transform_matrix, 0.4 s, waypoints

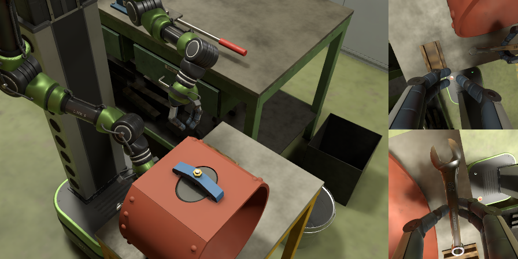R 391 -145 91, -4 0 -100, -98 19 4, 14, tips 0 -15 144, 12 16 146, -12 15 146. L 378 57 220, 16 -6 -98, -37 -93 0, 9, tips 0 14 145, 12 -13 147, -12 -13 147. Base. Camera 980 -627 1169, -44 52 -73, 76 65 1
right matrix: -0.189 -0.981 -0.040 0.391 -0.982 0.189 0.003 -0.145 0.005 0.040 -0.999 0.091; gripper: 0.014; thumb: 0.000 -0.015 0.144; index: 0.012 0.016 0.146; middle: -0.012 0.015 0.146
left matrix: 0.916 -0.368 0.163 0.378 -0.362 -0.930 -0.063 0.057 0.175 -0.002 -0.985 0.220; gripper: 0.009; thumb: 0.000 0.014 0.145; index: 0.012 -0.013 0.147; middle: -0.012 -0.013 0.147
base: 0.000 0.000 0.000

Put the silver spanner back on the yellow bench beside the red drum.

right matrix: -0.160 -0.986 -0.045 0.410 -0.987 0.160 0.001 -0.146 0.006 0.044 -0.999 0.030; gripper: 0.000; thumb: 0.000 0.008 0.132; index: 0.012 -0.007 0.135; middle: -0.012 -0.008 0.135
left matrix: 0.916 -0.368 0.163 0.378 -0.362 -0.930 -0.063 0.057 0.175 -0.001 -0.985 0.220; thumb: 0.000 0.014 0.146; index: 0.012 -0.012 0.146
